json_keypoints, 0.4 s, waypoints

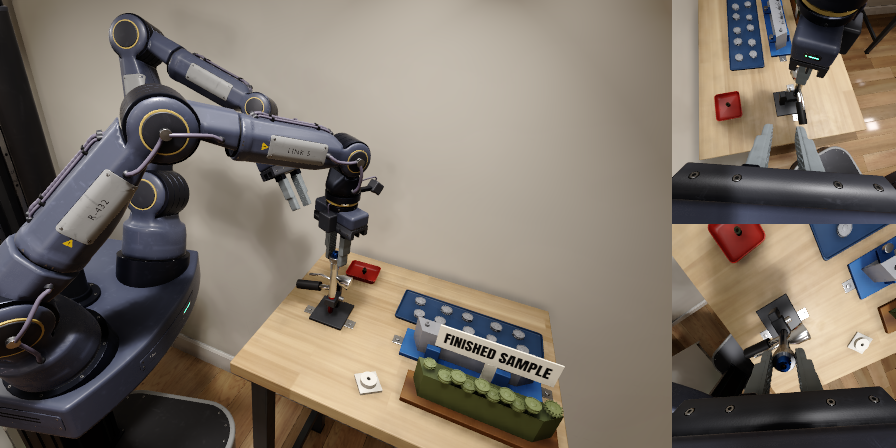R 499 111 172, 0 0 -100, 75 -66 0, 27. L 399 208 239, 50 -30 -81, -51 -86 0, 27. Base. Camera 535 -544 606, -6 88 -48, 99 11 9
{"right": {"points": [499.3, 111.1, 291.7, 481.8, 126.6, 171.7, 517.1, 95.6, 171.7]}, "left": {"points": [339.0, 243.0, 336.4, 387.2, 187.4, 238.7, 411.0, 227.8, 238.7]}, "base": [0.0, 0.0, 0.000]}

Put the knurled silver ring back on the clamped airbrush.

{"right": {"points": [499.5, 111.1, 289.9, 493.3, 118.9, 169.9, 505.7, 103.2, 169.9]}, "left": {"points": [339.0, 243.2, 336.3, 387.2, 187.6, 238.6, 411.0, 228.0, 238.6]}}
